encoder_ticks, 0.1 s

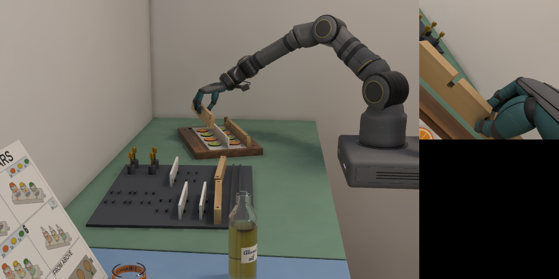R joints 47 46 20 77 56 37 -96, 616 -208 956, 31 11 -95, 90 30 32, 7, tips 12 29 105, 17 49 105, 3 50 105. Torso joints 551. Base. Camera 381 1724 1370, 11 -96 -25, -99 -11 -1
2578,2575,2270,2924,2689,2464,951,7,12,29,105,17,49,105,3,50,105,551,0,0,2048

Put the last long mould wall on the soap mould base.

2577,2577,2269,2920,2688,2465,953,0,14,43,100,17,41,103,4,46,104,551,5,0,2048
